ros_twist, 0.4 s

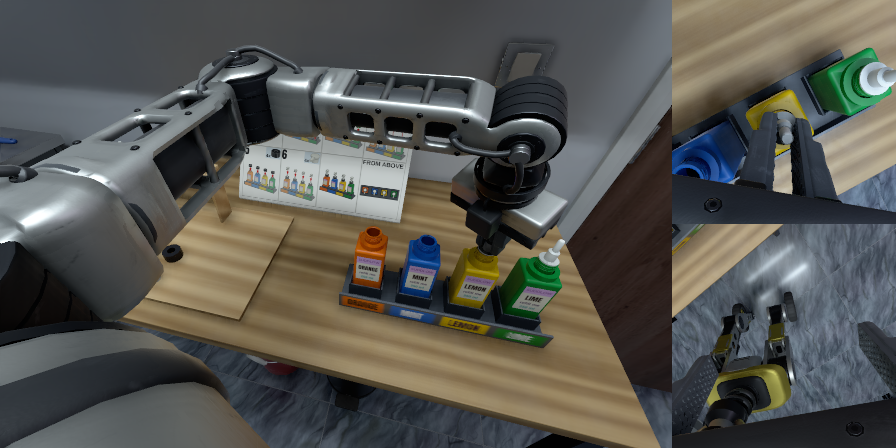R 310 -211 444, 0 0 -100, 0 -100 0, 110. L 479 50 166, 34 -9 -94, -29 -96 -1, 13. Base. Head 37 42. Camera 107 50 469, 59 45 -67, 60 -80 0

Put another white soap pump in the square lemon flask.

right_twist: {linear: {x: 0.000, y: 0.000, z: 0.000}, angular: {x: 0.00, y: 0.00, z: 0.00}}
right_gripper: {position: 0.110}
left_twist: {linear: {x: 0.000, y: 0.000, z: 0.000}, angular: {x: 0.00, y: 0.00, z: 0.00}}
left_gripper: {position: 0.032}
cmd_vel: {linear: {x: 0.000, y: 0.000}, angular: {z: 0.000}}
head: {pan: 0.00, tilt: 0.00}
